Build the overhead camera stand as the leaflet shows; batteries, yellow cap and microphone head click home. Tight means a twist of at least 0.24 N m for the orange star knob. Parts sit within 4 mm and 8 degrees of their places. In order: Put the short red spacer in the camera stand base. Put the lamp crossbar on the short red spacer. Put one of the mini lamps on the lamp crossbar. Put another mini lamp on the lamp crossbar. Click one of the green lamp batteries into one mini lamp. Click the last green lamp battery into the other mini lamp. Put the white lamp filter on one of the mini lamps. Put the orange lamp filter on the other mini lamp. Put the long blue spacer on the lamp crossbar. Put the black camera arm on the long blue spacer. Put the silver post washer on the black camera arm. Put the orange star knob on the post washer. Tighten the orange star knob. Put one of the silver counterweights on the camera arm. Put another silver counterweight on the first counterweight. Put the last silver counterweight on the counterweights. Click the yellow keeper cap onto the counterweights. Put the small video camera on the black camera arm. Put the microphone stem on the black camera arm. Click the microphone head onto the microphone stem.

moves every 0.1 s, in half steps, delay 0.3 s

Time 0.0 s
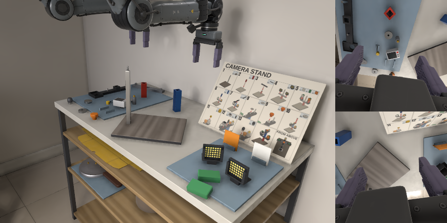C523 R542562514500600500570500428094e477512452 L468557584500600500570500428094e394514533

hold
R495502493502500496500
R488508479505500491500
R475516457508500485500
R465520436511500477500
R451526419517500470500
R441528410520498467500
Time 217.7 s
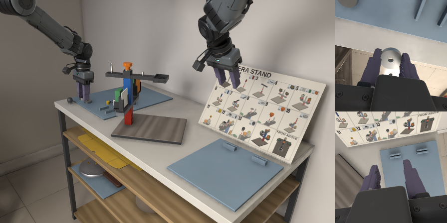C523 R554563455538585537569500428043e536471356 L408612536495600495573500432035e384506467

L550398466502498498500
L550398466504498496500
L554398466504498496500
L558404461504498496500
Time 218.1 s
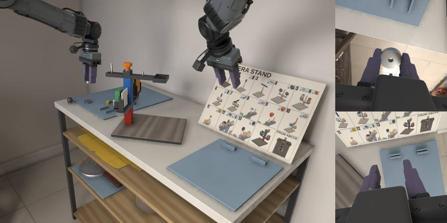C523 R554563455538585537569500428043e536471356 L421586527492599493574501433035e372501465

L567422456505498493500
L575444449505498493500
L569472452504500496500
L558496461502500496500
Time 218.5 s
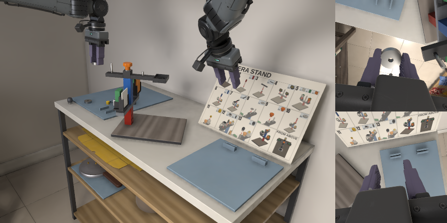C523 R554563455538585537569500428043e536471356 L431567520495600496575501434035e355498481

L536514476
L513520490
L502514498
hold
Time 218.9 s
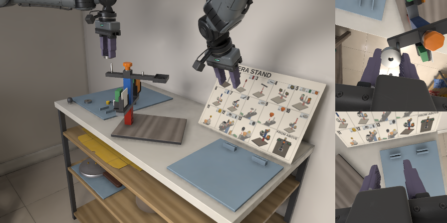C523 R555563455538585537569500428043e536471356 L447557509499600500576501435035e358502501

L500500502502500500500
L500500502
hold
hold
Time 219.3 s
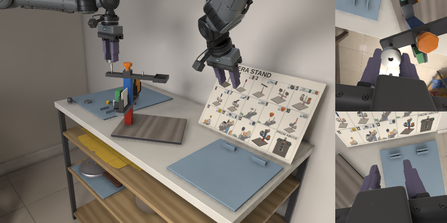C523 R554563455538585537569500428043e536471356 L448560508500600499576500435035e359503501

L500504502
L500510504
L500512502
L500510502
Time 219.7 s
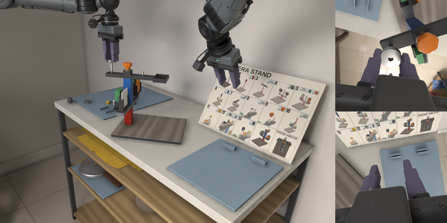C523 R554563455538585537569500428043e536471356 L449560508500600500576500435035e359503502

L500500500
hold
hold
hold
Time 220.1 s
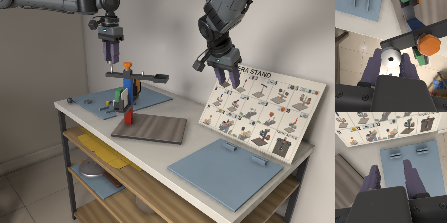C523 R554563455538585537569500428043e536470356 L449561508500600500576500435035e359503500

hold
hold
L495490507500500498500
L489484511
L483484514
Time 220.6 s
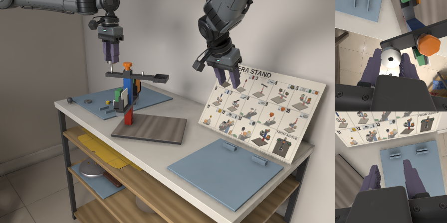C523 R554563455538585537569500428043e536471356 L449561508500600500576501435035e359503501

L484490516
L489494509
L496498502
hold
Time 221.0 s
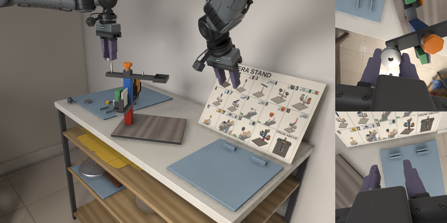C523 R554563455538585537569500428043e536471356 L446558511501600500576500435035e357502499

hold
hold
L504502498
L507504495
L507504493
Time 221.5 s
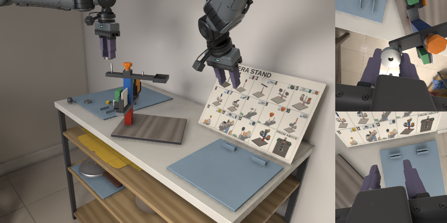C523 R554563455538585537569500428043e536471356 L445558512500600500576500435035e356501498

L507504493
L507504493
L507504493
L507504493
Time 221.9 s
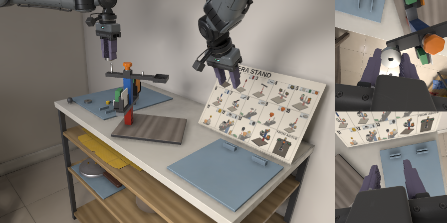C523 R554563455538585537569500428043e536471356 L446559510500600500576500435035e357502499

L507506493
L507506495
L506508495
L502508498
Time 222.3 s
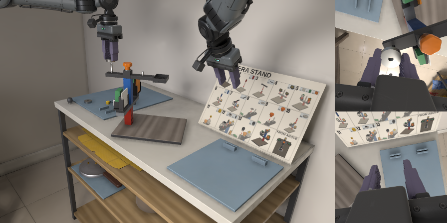C523 R554563455538585537569500428043e536471356 L448560509500600500576500435035e358503500

L500510500
L500514500
L500500500
hold
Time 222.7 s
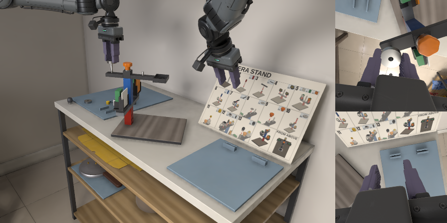C523 R554563455538585537569500428043e536471356 L449561508501600500576500435035e359503500

hold
hold
hold
hold
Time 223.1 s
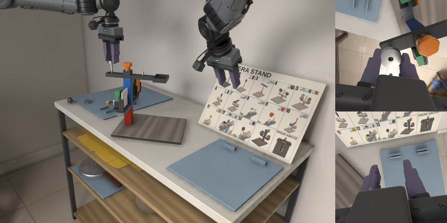C523 R554563455538585537569500428043e536471356 L449561508501600500576500435035e359503500

hold
L500502500
L500506500
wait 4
L500506498
hold
L498506500
L498504500
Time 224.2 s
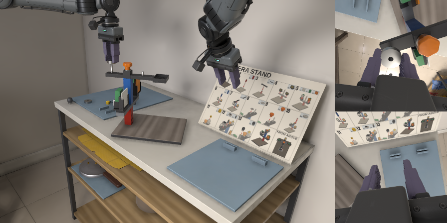C523 R554563455538585537569500428043e536471356 L449561508500600500576500435035e359503500

hold
L500506502
hold
hold
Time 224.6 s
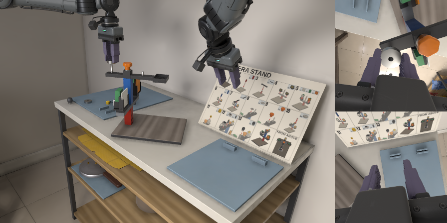C523 R555563455538585537569500428043e536471356 L449561508501600500576500435035e359503500

L502504502
L504504500
hold
L500506498
L498506496
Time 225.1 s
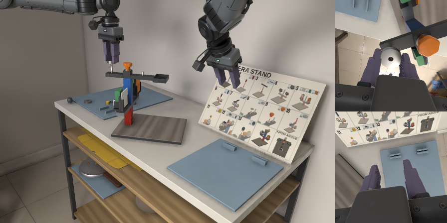C523 R554563455538585537569500428043e536471356 L449561508500600500576500435035e359503500

L495506494
L493506495
L491506495
L492506499
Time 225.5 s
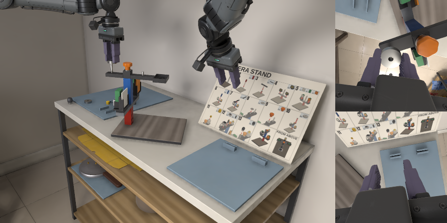C523 R554563455538585537569500428043e536471356 L449561508501600500576500435035e359503501

hold
L500502500
hold
L500502500
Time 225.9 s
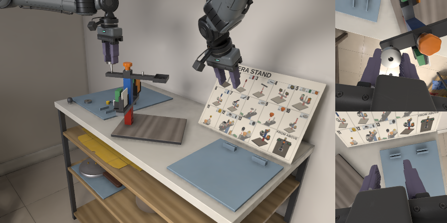C523 R554563455538585537569500428043e536471356 L448562508501600500576500435035e358503500

L500504500500500498500
L500506500
L500506500
L500506500
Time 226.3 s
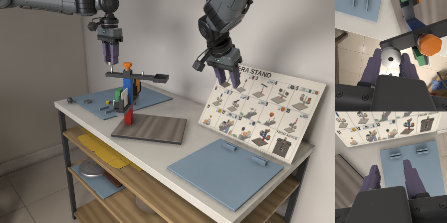C523 R554563455538585537569500428043e536471356 L448562508501600500576500435035e358503500

L500506500
L500506500
L500504500
L500504500
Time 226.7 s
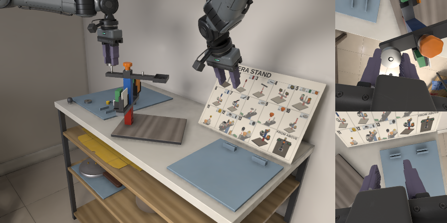C523 R554563455538585537569500428043e536471356 L448564508501600500576499435035e358503499

L500506500
L500506500
L500506500
L500506500
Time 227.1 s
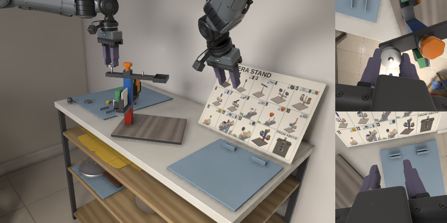C523 R554563455538585537569500428043e536471356 L448565508501600500576499435035e358503498

L500506500
L500506500
L500506500
L500506500
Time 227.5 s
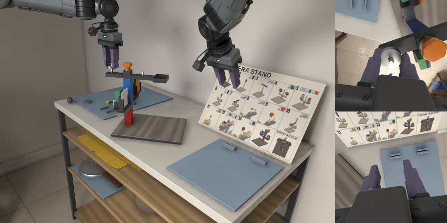C523 R554563455538585537569500428043e536471356 L448566508501600500576499435035e358503498

L500504500
L500504500
L500506500
L500506500
